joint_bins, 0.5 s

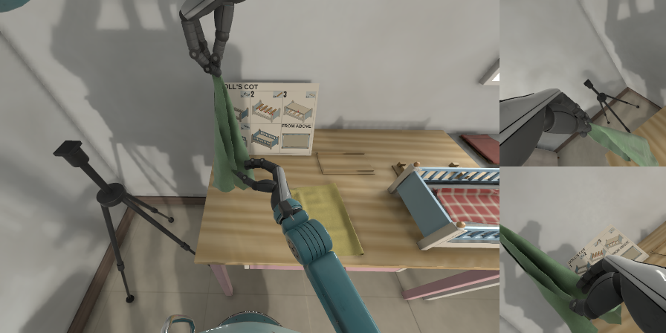R joints -3 3 -28 119 -8 -25 93, 455 11 1033, 46 88 -9, 88 -47 0, 22, tips 15 28 125, 21 66 125, 4 65 125. L joints 137 -12 -127 51 123 -116 132, 488 59 1274, 1 0 -100, 0 -100 0, 0, tips 16 -48 124, 23 -55 127, 5 -44 123. Torso joints 366. Base. Head 0 49. Camera 127 0 1419, 66 0 -75, 0 -100 0

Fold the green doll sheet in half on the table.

136 114 123 112 116 130 131 59 128 128 128 128 128 128 128 128 128 128 128 128 128 128 128 128 0 128 128 128 128 128 128 128 128 128 128 128 128 128 128 128
